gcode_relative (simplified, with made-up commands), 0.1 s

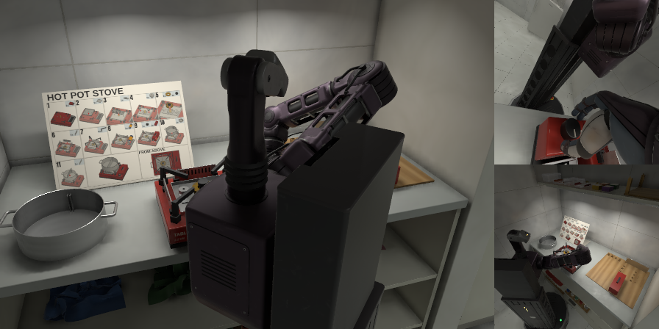R 172 -317 77, -3 2 -100, -31 95 3, 41, tips 12 12 104, 20 66 106, 6 66 105, -8 33 55, -18 33 50. Base. Camera -246 460 643, 47 -74 -47, -84 -54 1

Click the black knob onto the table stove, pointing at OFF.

G91 G1 X-0.4 Y0.2 Z-0.5 A0.0 B0.0 C0.0 S41.0
